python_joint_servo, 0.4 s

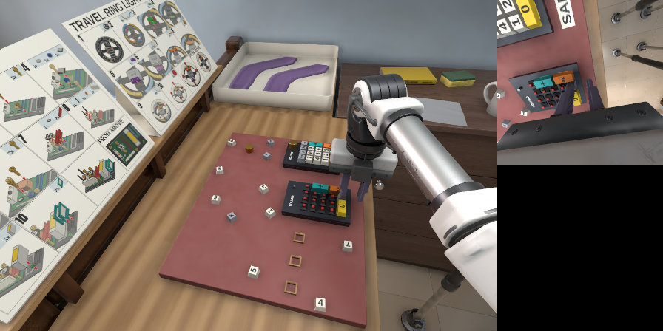R joints -75 98 72 139 72 95 22, 540 22 931, 0 0 -100, -100 -3 0, 24. Torso joints 570. Camera 606 467 1387, 25 -70 -67, -96 -28 -6
arm.servo_j([-1.311, 1.705, 1.265, 2.428, 1.252, 1.666, 0.393])
arm.gripper.move(0.024)
torso.move(0.570)

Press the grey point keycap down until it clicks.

arm.servo_j([-1.311, 1.690, 1.309, 2.436, 1.289, 1.651, 0.395])
torso.move(0.569)
